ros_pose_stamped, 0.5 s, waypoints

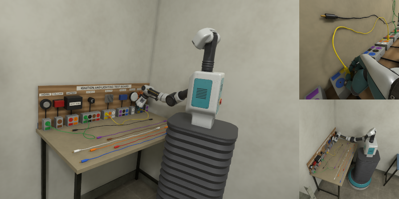R 633 -459 47, 46 -48 -75, 9 86 -49, 1, tips 19 35 107, 19 57 108, 7 45 63, -10 43 56, -22 42 51. Base. Camera -167 1113 555, 40 -89 -22, -89 -43 12
pose: {position: {x: 0.6329, y: -0.4593, z: 0.0468}, orientation: {x: -0.018, y: 0.935, z: -0.259, w: 0.240}}
gripper: {position: 0.0015}
thumb: {thumb_x: 0.0189, thumb_y: 0.0347, thumb_z: 0.1069}
index: {index_x: 0.0190, index_y: 0.0574, index_z: 0.1077}
middle: {middle_x: 0.0068, middle_y: 0.0450, middle_z: 0.0627}
ring: {ring_x: -0.0102, ring_y: 0.0428, ring_z: 0.0559}
little: {little_x: -0.0220, little_y: 0.0422, little_z: 0.0507}
base: {forward: 0.0000, left: 0.0000, turn_left: 0.000}

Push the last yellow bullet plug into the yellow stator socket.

pose: {position: {x: 0.6341, y: -0.4603, z: 0.0467}, orientation: {x: -0.018, y: 0.935, z: -0.259, w: 0.240}}
gripper: {position: 0.0092}
thumb: {thumb_x: 0.0191, thumb_y: 0.0296, thumb_z: 0.1077}
index: {index_x: 0.0177, index_y: 0.0626, index_z: 0.1076}
middle: {middle_x: 0.0067, middle_y: 0.0450, middle_z: 0.0627}
ring: {ring_x: -0.0103, ring_y: 0.0429, ring_z: 0.0556}
little: {little_x: -0.0216, little_y: 0.0422, little_z: 0.0507}
base: {forward: 0.0000, left: 0.0002, turn_left: 0.000}
